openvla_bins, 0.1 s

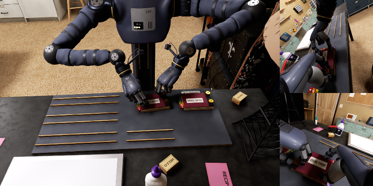R 20 28 972, 47 66 58, 15 59 -79, 47, tips 16 16 124, 23 78 125, 6 78 125, -10 40 66, -22 40 59. L 114 -4 1003, 4 73 68, 81 -43 41, 18, tips 14 -30 123, 24 -63 125, 6 -63 124, -10 -43 56, -22 -42 51. Base. Camera 1491, -4 -74 -68

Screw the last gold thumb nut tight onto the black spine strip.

128 128 128 128 128 128 137 128 128 128 128 128 128 128 128 128 128 128 128 128 128 128 128 128 128 127 112 113 48 128 128 128 128 128 128 128 128 128 128 128 128 128 128 128 128 128 128
